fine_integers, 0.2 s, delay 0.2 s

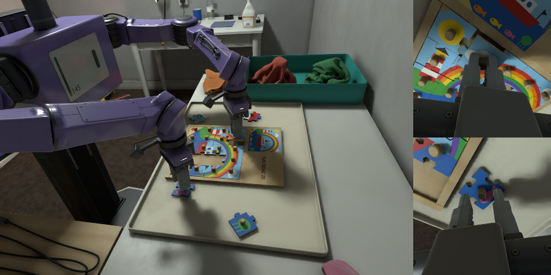R 485 -182 46, 0 0 -100, 76 -65 0, 30. L 584 54 54, 0 0 -100, 52 -85 0, 11. Base. Camera 740 -616 534, -29 76 -58, 95 29 -10
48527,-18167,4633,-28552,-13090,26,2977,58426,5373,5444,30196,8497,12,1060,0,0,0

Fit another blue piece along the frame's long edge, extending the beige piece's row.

48540,-18125,3275,-28560,-13077,27,2976,58347,5387,4152,30241,8647,-2,631,1,0,2
